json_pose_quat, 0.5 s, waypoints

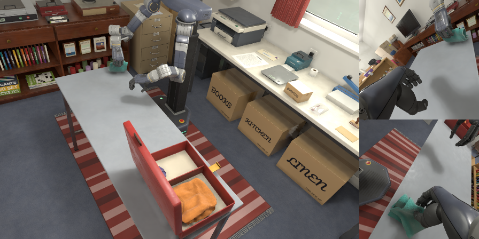R 426 -41 100, -5 -39 -92, 13 91 -39, 8, tips 15 38 123, 21 60 125, 4 62 124, -13 58 122, -27 59 109. L 465 323 137, 14 -16 -98, -65 73 -21, 45, tips 15 -17 124, 21 -77 125, 4 -77 125, -13 -77 122, -27 -79 109. Base. Camera 1088 1464 1120, -49 -55 -68, -82 56 13
{"right": {"position": [0.426, -0.041, 0.100], "rotation": [0.012, -0.068, -0.977, 0.199], "gripper": 0.008, "thumb": [0.015, 0.038, 0.123], "index": [0.021, 0.060, 0.125], "middle": [0.004, 0.062, 0.124], "ring": [-0.013, 0.058, 0.122], "little": [-0.027, 0.059, 0.109]}, "left": {"position": [0.465, 0.323, 0.137], "rotation": [0.038, -0.354, 0.929, -0.100], "gripper": 0.045, "thumb": [0.015, -0.017, 0.124], "index": [0.021, -0.077, 0.125], "middle": [0.004, -0.077, 0.125], "ring": [-0.013, -0.077, 0.122], "little": [-0.027, -0.079, 0.109]}, "base": [0.000, 0.000, 0.000]}

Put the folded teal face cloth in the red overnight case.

{"right": {"position": [0.440, -0.064, 0.155], "rotation": [0.035, -0.214, -0.964, 0.153], "gripper": 0.000, "thumb": [0.017, 0.047, 0.120], "index": [0.021, 0.054, 0.123], "middle": [0.004, 0.060, 0.123]}}
